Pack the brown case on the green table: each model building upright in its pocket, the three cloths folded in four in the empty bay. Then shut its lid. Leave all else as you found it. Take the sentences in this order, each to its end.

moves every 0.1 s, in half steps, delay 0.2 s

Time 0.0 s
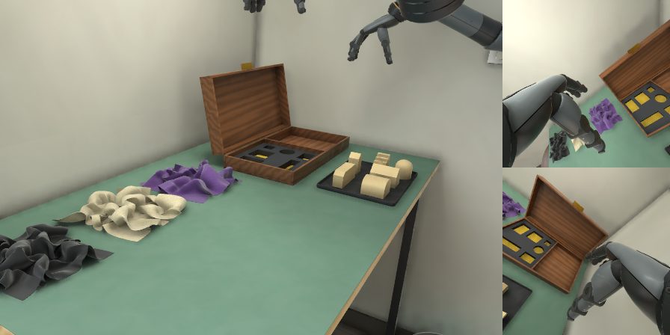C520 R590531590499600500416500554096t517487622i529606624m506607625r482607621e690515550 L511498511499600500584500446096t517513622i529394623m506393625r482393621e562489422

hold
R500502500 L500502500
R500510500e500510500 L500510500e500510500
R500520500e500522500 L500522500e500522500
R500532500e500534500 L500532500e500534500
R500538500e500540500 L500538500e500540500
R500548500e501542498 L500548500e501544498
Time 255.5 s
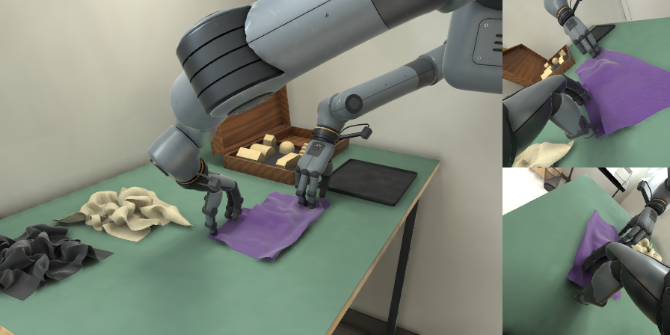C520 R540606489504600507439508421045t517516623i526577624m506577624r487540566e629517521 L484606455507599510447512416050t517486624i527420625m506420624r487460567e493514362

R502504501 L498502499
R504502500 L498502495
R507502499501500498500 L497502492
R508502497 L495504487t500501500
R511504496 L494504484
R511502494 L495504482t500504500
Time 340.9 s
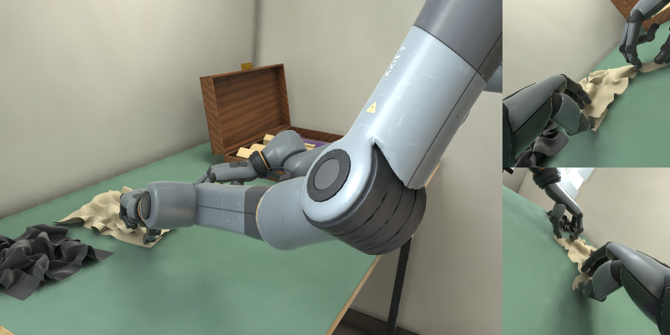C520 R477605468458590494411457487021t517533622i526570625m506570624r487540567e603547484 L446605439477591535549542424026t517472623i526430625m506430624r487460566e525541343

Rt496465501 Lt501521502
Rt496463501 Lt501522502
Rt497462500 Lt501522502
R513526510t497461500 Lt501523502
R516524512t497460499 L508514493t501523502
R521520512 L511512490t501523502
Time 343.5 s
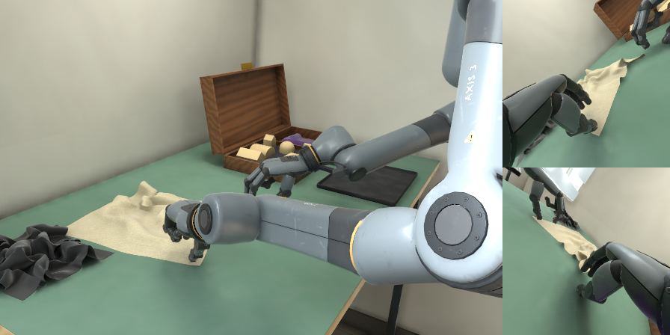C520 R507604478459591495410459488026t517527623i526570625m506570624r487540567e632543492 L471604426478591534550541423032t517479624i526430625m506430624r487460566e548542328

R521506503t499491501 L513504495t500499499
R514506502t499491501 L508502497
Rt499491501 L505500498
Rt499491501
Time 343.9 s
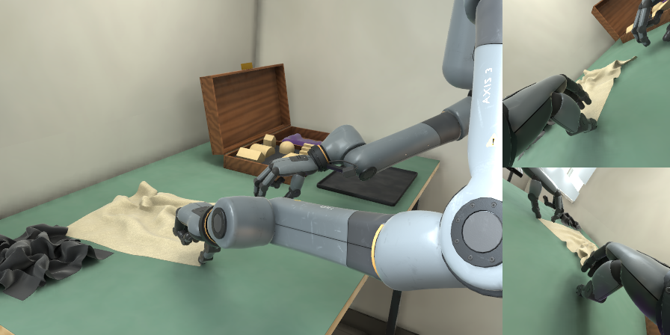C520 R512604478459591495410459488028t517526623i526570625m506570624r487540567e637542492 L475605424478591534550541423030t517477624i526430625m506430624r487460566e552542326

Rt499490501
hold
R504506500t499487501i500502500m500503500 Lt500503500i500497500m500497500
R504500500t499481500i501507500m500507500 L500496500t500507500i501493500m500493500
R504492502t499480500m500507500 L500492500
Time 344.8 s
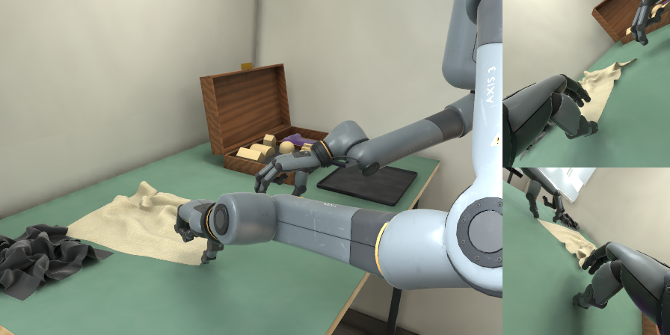C520 R513601478460591494409460488054t516506623i526577625m506577624r487540567e638541493 L476603424478591534550541423043t517483623i526423625m506423624r487460566e553541325

R487488505504486491500t500511500 L496490503495500497500
R486492507504484491500t500507500 L495494506494502495500
R486492507504484491500 L494496508492502494500
R486492507505484489500 L495498506492502494500
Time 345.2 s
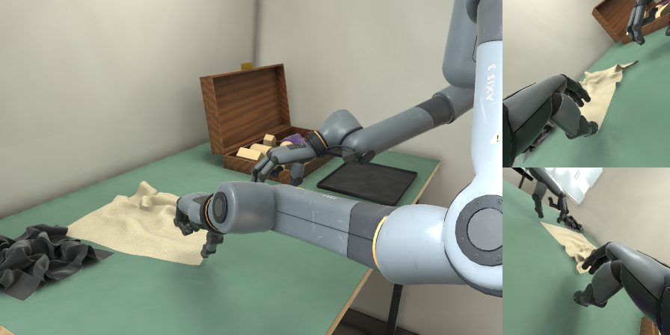C520 R511597479465593494409464479046t517514623i526577625m506577624r487540567e634535503 L476600424479592532550538422044t517483623i526423625m506423624r487460566e552541324

R486492507503484488500 L496498505492502494500
R486492507502484490500 L496498505491502496500
R486492507504484491500 L493496506493502497500
R484490506505484489500 L495496506494502495500
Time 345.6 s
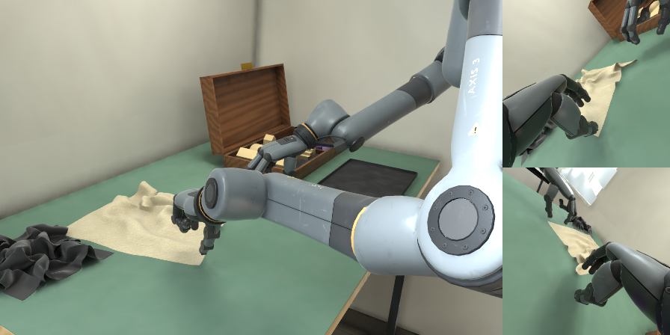C520 R508596479473596493410472466044t517516623i526577625m506577624r487540567e623525516 L475599425483595526550531419044t517483623i526423625m506423624r487460566e546540324

R484490506505484489500 L495496506492502494500
R485492504504484491500 L495498506491502496500
R485492504502484490500 L495498506491502496500
R484490506502484490500 L495498506492502494500
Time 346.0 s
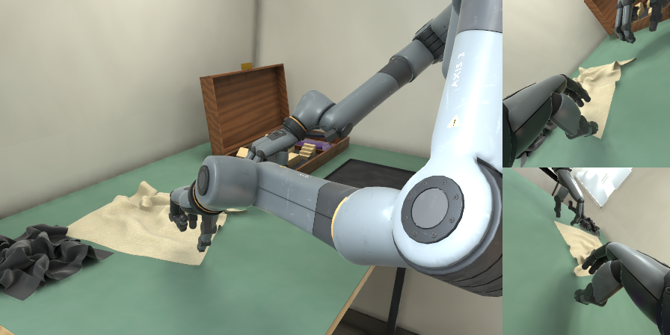C520 R505595480481598494413480454044t517516623i526577625m506577624r487540567e611514524 L473599427487597520550524417044t517483623i526423625m506423624r487460566e541539325

R484490506504484491500 L495496506492502494500
R484490501504484491500 L495496506493500497500
R484490497502484490500 L495498506493500497500
R485490499504486491500 L495498506494502495500
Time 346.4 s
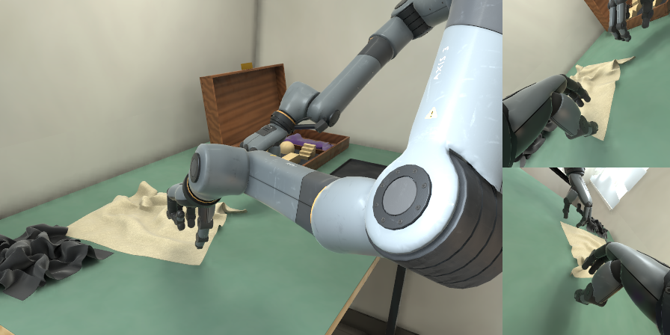C520 R503593480488599494419487443044t517516623i526577625m506577624r487540567e597500528 L472598428491599514550517415044t517483623i526423625m506423624r487460566e536538326

R486492502504488491500 L496498505494502495500
R489492504503490493500 L496498503495502497500
R491492505503492495500 L497498501496500498500
R495496502 L499498502496500498500
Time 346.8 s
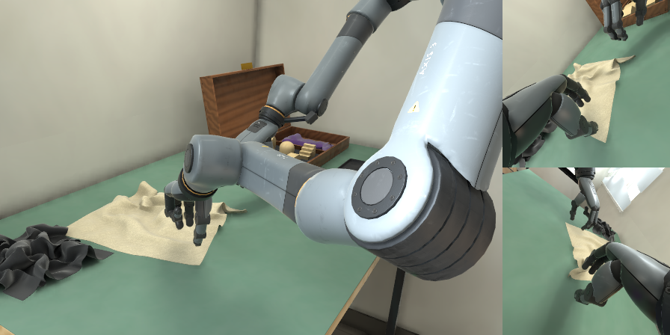C520 R500592480495600496425494434044t517516623i526577625m506577624r487540567e580484525 L471598429494599510550511414044t517483623i526423625m506423624r487460566e532537328

R497498501501498498500
hold
hold
L500500500
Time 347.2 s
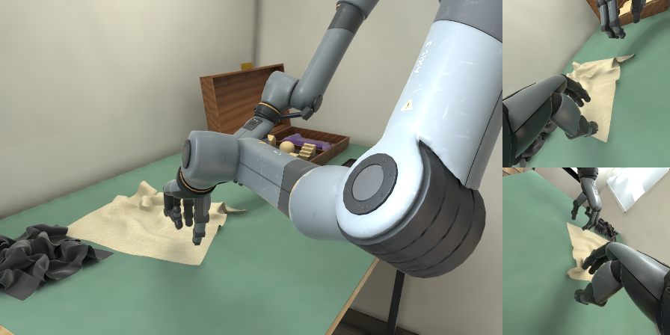C520 R500591481498600497427497432044t517516623i526577625m506577624r487540567e572476521 L471598429495600508550509414044t517483623i526423625m506423624r487460566e530537329

hold
hold
hold
R501500498
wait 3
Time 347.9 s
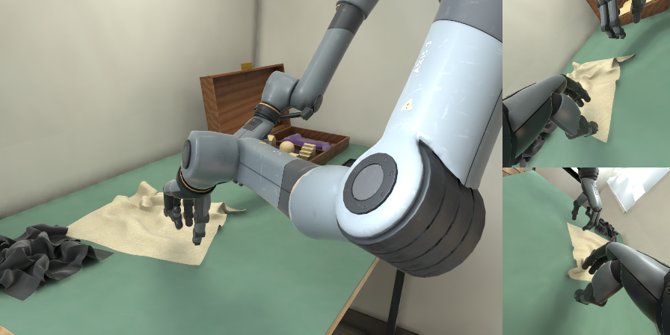C520 R500592481498600497427497432044t517516623i526577625m506577624r487540567e572476521 L471598429495600508550509414044t517483623i526423625m506423624r487460566e530537329

R498500499502498501500t500504500i500495500m500495500
R497502496502496501500 L500502500
R496504494500492500500t500504500 L499504497
R496504494500490500500t500503500 L497504496500498500500
R495504491500490500500t501509499i500496499m500496499r500500498 L498506495
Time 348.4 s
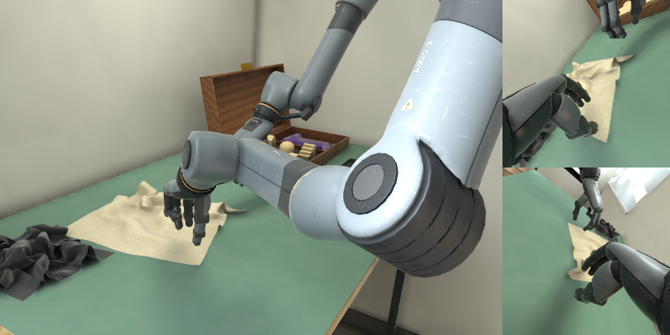C520 R499592480498600498428497430037t517520623i526573625m506573624r487540567e571476520 L471598429495600508550509414044t517483623i526423625m506423624r487460566e530537329

R496506489500488500500t500501500i500499500m500499500r500501500 L498506495500496500500
R495508491500486500500i500501500r500500501 L498506495
R495506491500486500500m500502501r500500501 L497506496500498500500
R494506490500486500500 L497506496498498499500
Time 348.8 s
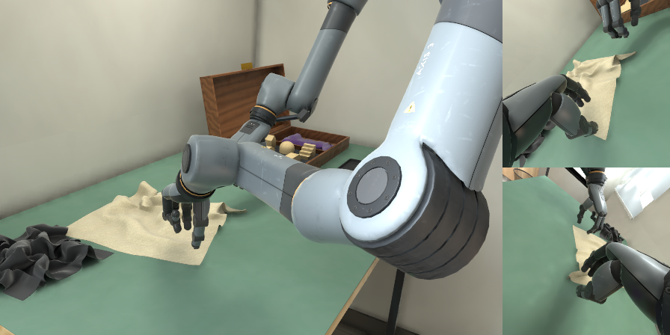C520 R498593478498600498435497424030t517524623i526570624m506570624r487541566e565474516 L471599428495600508552509415044t517483623i526423625m506423624r487460566e531538329

R494506490500486500500m500501500 L499506497498496499500
R495508491503484499500 L499506497
R496508489503486499500 L499508497500498500500
R496506489500486500500e490510489 L499508497
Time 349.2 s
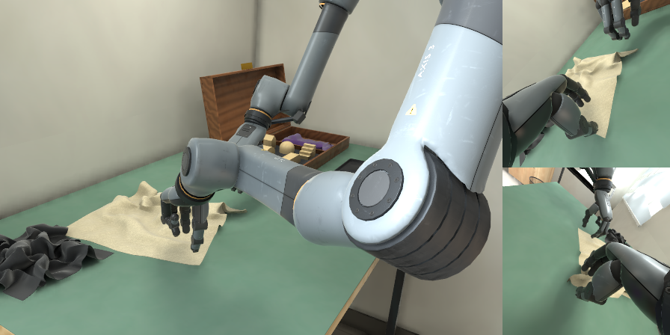C520 R497595476498600498443497418034t517522623i526572624m506572625r487540567e559474510 L470601427496600507553508416044t517483623i526423625m506423624r487460566e532538330

R495506491500486500500e491512491 L501508498
R495508491500486500500e489514486 L500508500
R496510489500486500500e491514487 L500508500e499500502
R497516492500488500500e495520491 L500508500
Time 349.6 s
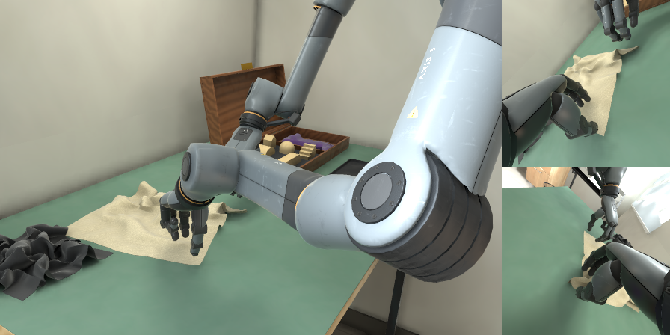C520 R496596474499600498453498412034t517522623i526572624m506572625r487540567e556475506 L470603427496600507554508416044t517483623i526423625m506423624r487460566e532539330

R498522495500492500500e496528494 L500508500
R501528498e504534502 L500508500
R502528501e508534506 L500504500
R501522503e508528506 L502504501
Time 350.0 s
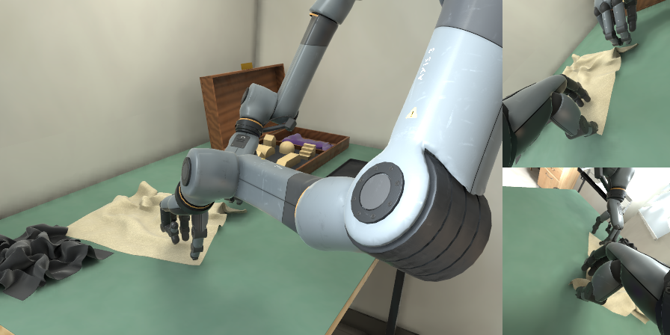C520 R496600473499600498460498409034t517522623i526572624m506572625r487540567e554480504 L470605427496600507554508416044t517483623i526423625m506423624r487460566e533539330

R499514502e505518503
R500508500e502512501
Re500504500
R501500498
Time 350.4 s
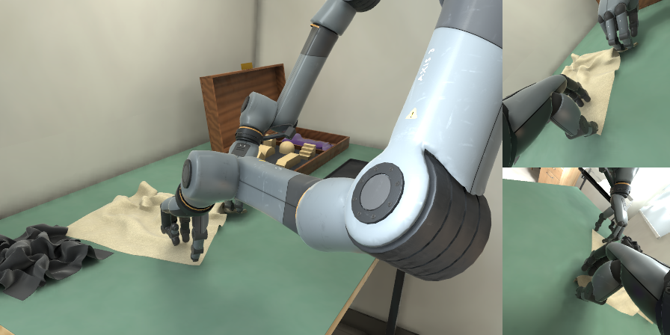C520 R496605473499600498459498409034t517522623i526572624m506572625r487540567e556486505 L470605427495600507554508416044t517483623i526423625m506423624r487460566e533539331

hold
L500500500
L500502500
R500502500
R500504500 L500504500
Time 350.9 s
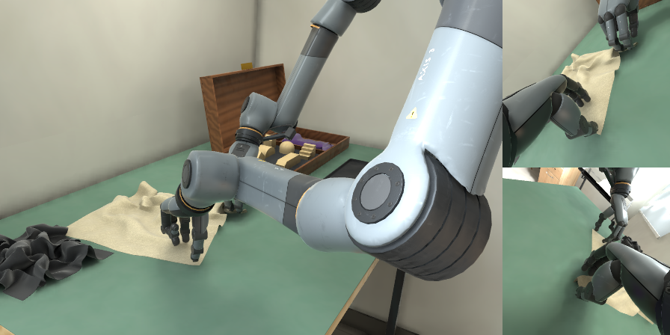C520 R496605473499600498459497409034t517522623i526572624m506572625r487540567e556486505 L470605427496600507554508416044t517483623i526423625m506423624r487460566e533539331

R500506500 L500504500
L500504500
R500504500 L499504502
L499504502
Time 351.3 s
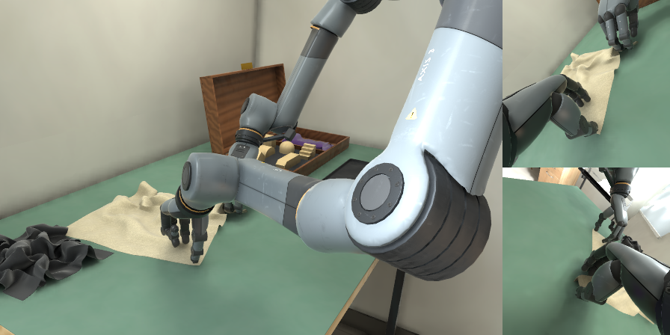C520 R496606473499600498459497409034t517522623i526572624m506572625r487540567e556487505 L470606427496600507554508416044t517483623i526423625m506423624r487460566e533539331

R500504500 L500504500
R500504500
R500504500
hold
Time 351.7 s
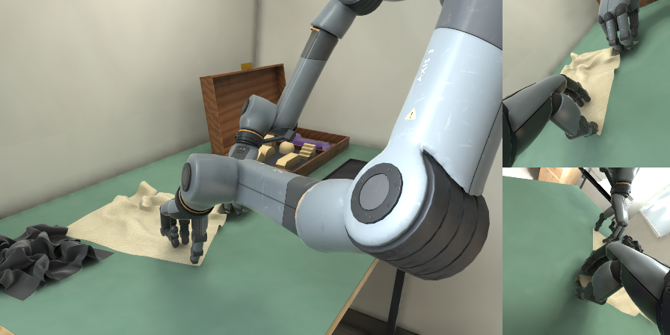C520 R496606473499600498459497409034t517522623i526572624m506572625r487540567e556488504 L470607427495600507554508416044t517484623i526423625m506423624r487460566e533539331

hold
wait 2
R500502500 Lt499500501
hold
R500504500
